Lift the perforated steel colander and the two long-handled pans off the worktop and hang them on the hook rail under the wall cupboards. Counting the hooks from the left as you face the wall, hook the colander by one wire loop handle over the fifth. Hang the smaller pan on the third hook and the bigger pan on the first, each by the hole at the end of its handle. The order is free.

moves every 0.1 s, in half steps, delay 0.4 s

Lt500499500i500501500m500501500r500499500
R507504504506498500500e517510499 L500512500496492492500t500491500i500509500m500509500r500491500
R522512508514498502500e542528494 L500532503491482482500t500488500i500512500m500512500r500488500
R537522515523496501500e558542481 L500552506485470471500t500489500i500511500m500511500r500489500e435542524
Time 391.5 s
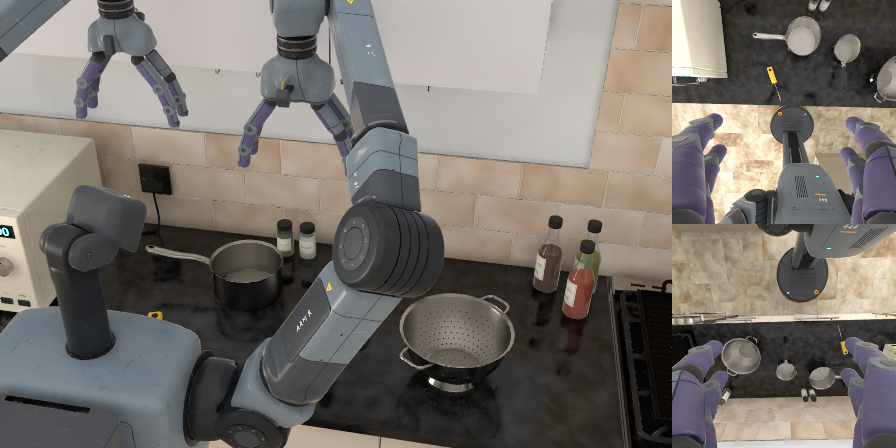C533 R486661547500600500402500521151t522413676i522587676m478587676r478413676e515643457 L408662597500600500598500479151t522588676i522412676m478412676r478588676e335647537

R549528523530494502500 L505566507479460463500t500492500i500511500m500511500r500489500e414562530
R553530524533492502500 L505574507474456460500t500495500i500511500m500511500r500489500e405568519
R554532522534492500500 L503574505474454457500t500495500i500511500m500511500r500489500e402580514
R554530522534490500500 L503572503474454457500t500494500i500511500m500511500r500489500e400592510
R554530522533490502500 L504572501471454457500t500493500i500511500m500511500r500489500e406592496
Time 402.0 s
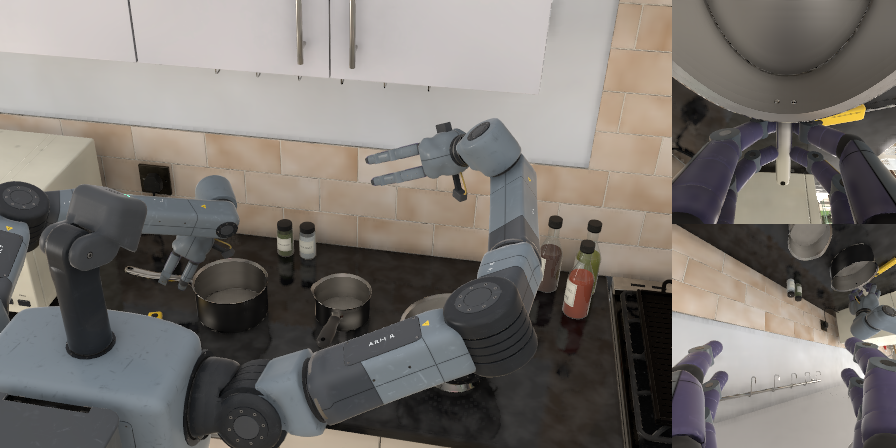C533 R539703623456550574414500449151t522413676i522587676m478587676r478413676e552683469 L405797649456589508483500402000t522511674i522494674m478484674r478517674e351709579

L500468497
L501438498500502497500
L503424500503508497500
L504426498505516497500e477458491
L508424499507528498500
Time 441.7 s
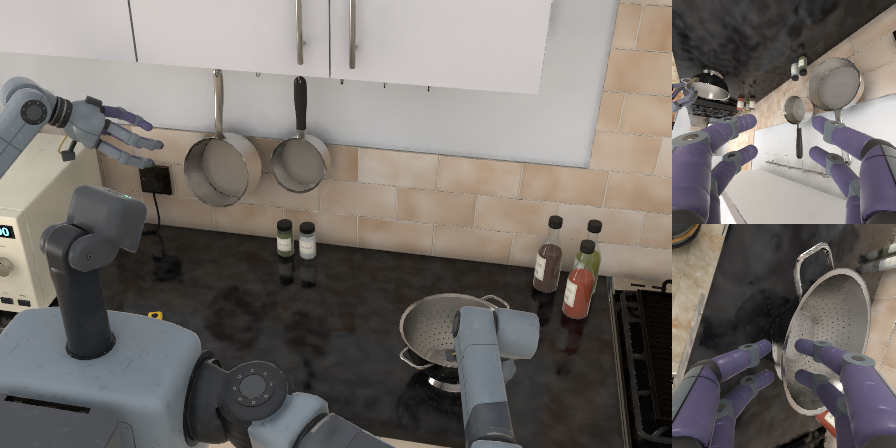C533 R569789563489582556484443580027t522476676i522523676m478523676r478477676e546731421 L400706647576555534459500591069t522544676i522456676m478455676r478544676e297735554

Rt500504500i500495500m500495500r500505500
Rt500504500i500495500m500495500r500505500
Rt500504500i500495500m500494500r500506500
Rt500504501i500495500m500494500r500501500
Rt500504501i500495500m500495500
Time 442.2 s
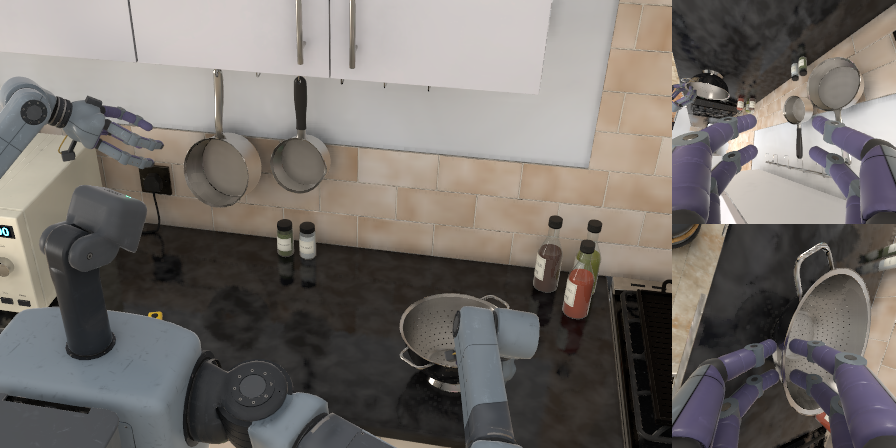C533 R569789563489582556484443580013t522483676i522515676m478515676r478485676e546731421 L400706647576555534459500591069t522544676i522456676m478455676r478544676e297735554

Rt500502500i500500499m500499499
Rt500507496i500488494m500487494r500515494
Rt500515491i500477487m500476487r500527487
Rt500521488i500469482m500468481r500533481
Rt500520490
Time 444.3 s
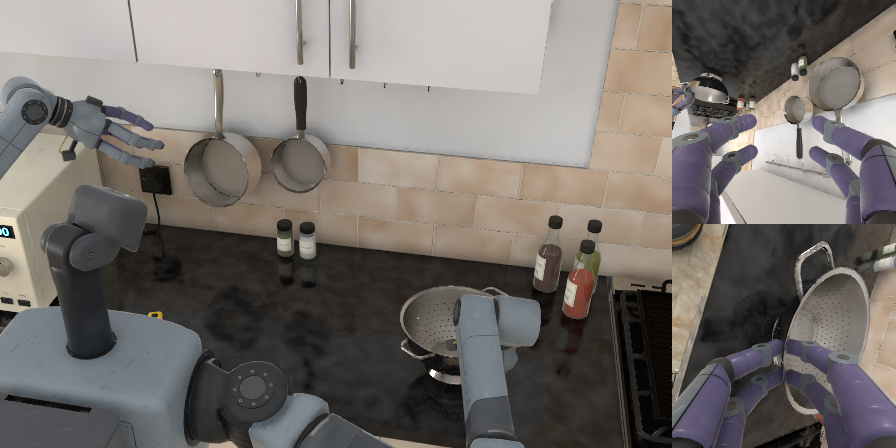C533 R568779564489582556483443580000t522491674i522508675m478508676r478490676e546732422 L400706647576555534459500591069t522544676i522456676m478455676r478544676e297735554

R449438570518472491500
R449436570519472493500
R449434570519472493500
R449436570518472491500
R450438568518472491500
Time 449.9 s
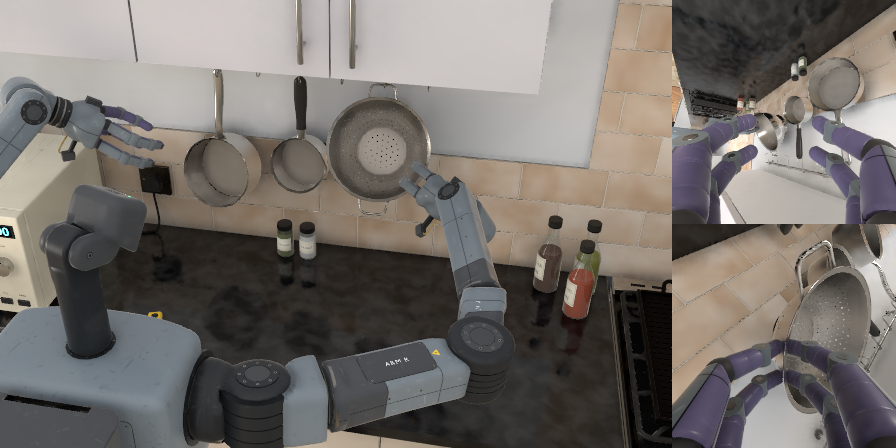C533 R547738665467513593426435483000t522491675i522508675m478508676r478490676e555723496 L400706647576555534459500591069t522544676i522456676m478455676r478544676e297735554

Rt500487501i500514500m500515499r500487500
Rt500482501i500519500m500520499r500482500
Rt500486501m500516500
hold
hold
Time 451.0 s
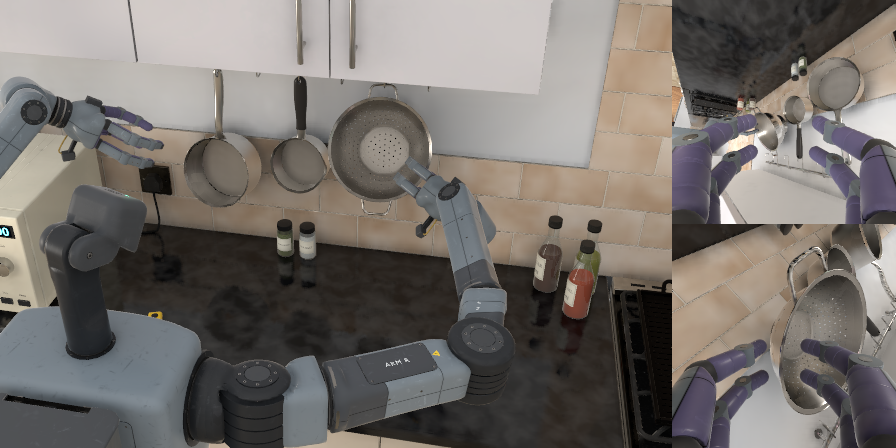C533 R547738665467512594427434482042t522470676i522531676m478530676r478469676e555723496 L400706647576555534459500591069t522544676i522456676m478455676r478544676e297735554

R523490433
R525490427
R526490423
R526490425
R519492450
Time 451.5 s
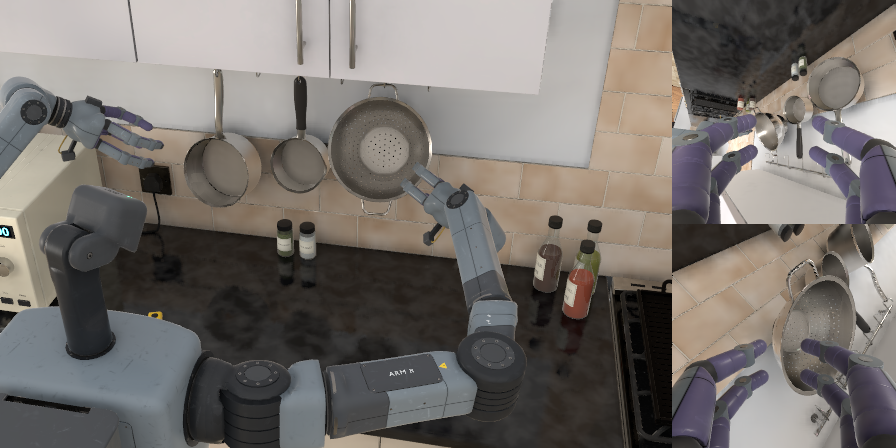C533 R552736652467512594427434482042t522470676i522531676m478531676r478469676e559723481 L400706647576555534459500591069t522544676i522456676m478455676r478544676e297735554

R508496478
hold
hold
R500500500
hold
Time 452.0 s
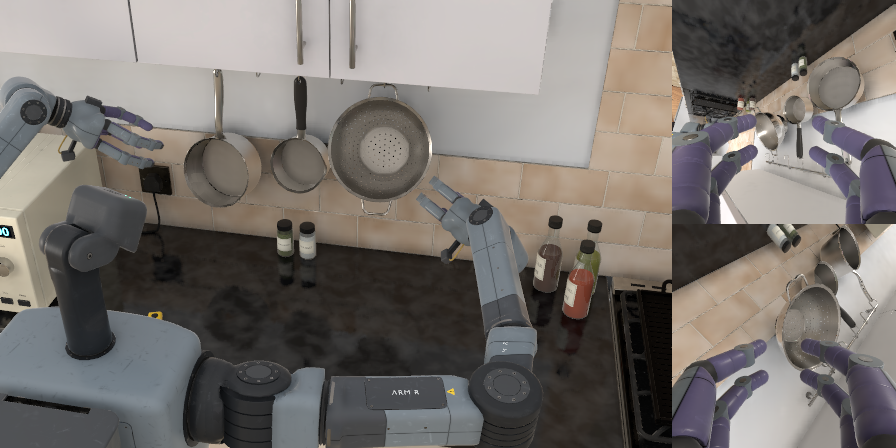C533 R558734634467512594427435482042t522470676i522531676m478531676r478469676e560721467 L400706646576555534459500591069t522544676i522456676m478455676r478544676e297735554

hold
hold
hold
R500502500
hold
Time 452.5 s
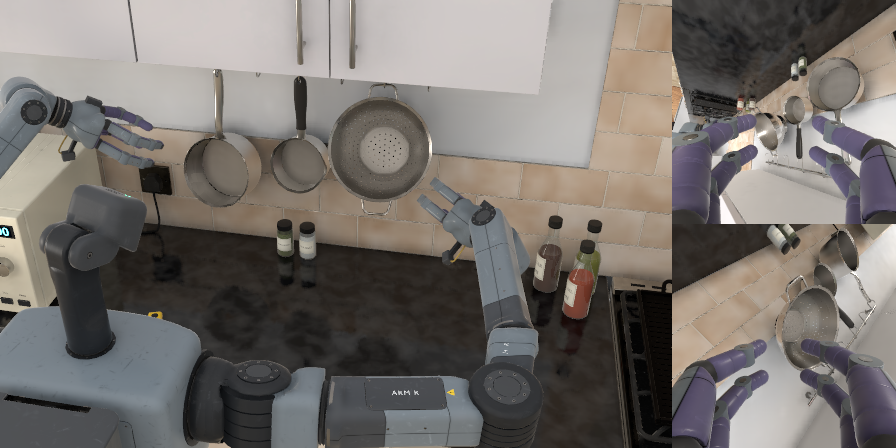C533 R558734634467512594427434482042t522470676i522531676m478531676r478469676e560721467 L400706647576555534459500591069t522544676i522456676m478455676r478544676e297735554

hold
hold
hold
hold
hold
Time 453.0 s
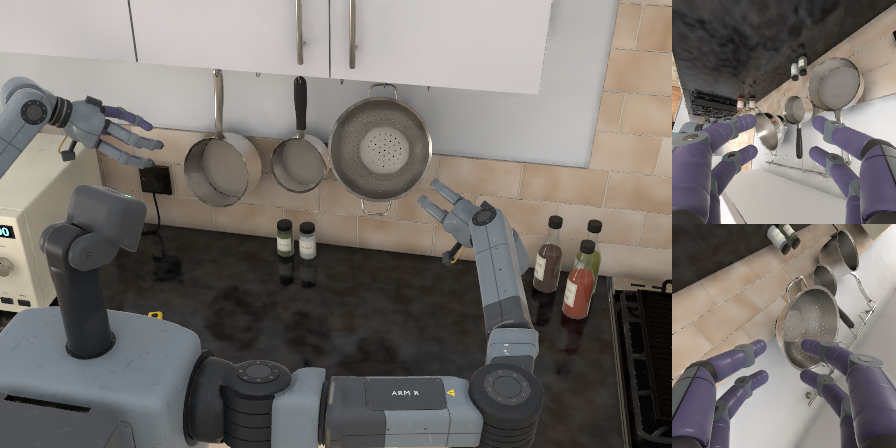C533 R558735634467512594427434482042t522470676i522531676m478531676r478469676e560721467 L400706647576555534459500591069t522544676i522456676m478455676r478544676e297735554

hold
hold
hold
hold
hold
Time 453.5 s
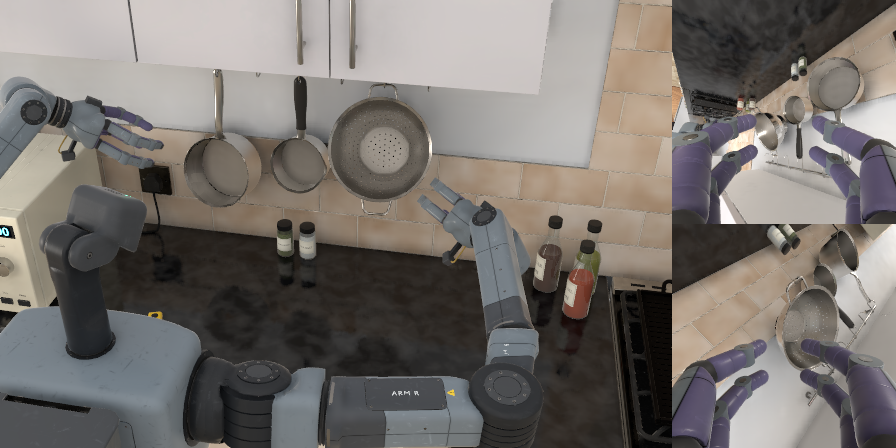C533 R558735634467512594427434482042t522470676i522531676m478531676r478469676e560721467 L400706647576555534459500591069t522544676i522456676m478455676r478544676e297735554

hold
hold
hold
hold
hold
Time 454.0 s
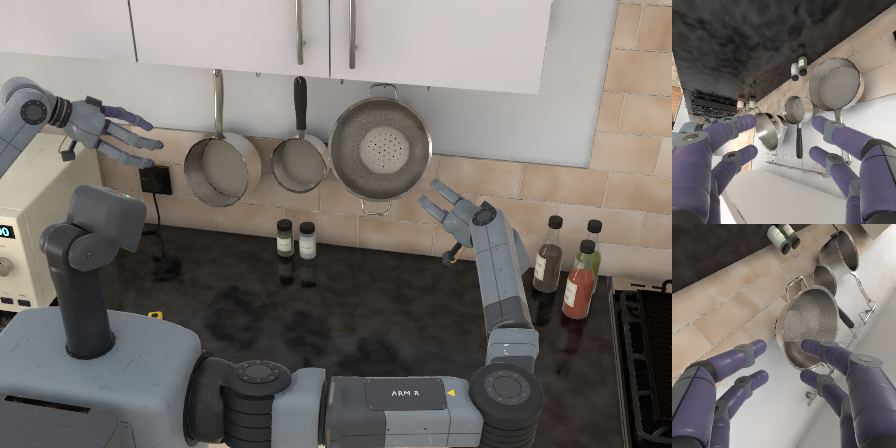C533 R558735634467512594427434482042t522470676i522531676m478531676r478469676e560721467 L400706647576555534459500591069t522544676i522456676m478455676r478544676e297735554

done
